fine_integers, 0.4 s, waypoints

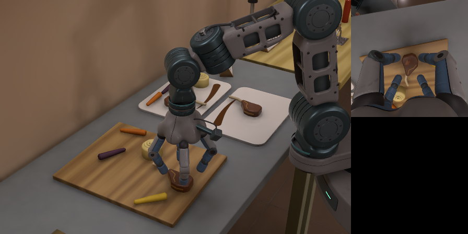R 539 85 72, 0 0 -100, 100 3 -1, 67, tips 0 -43 157, 43 0 157, 0 43 158, -44 0 157. Base. Camera 575 990 772, -2 -85 -53, -100 3 -1
53909,8525,7204,-21834,-22575,96,6735,0,-4315,15726,4326,0,15748,0,4320,15792,-4351,0,15750,0,0,0

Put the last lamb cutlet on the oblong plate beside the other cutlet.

53948,8683,3517,-21825,-22624,17,6700,0,-4373,15722,4380,0,15758,0,4291,15789,-4340,0,15745,2,0,0
